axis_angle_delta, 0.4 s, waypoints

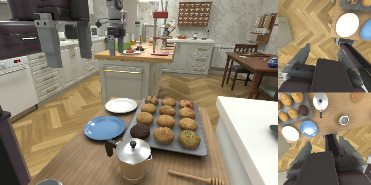R 281 57 304, 0 0 -100, 0 -100 0, 94. L 173 529 243, 0 0 -100, 0 -100 0, 94. Camera 526 -238 370, -26 88 -39, 96 29 1

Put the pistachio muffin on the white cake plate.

right position: 0.0 0.0 0.0
left position: 0.8 -0.7 -0.2; rotation: -0.09 0.04 -0.99 1.0
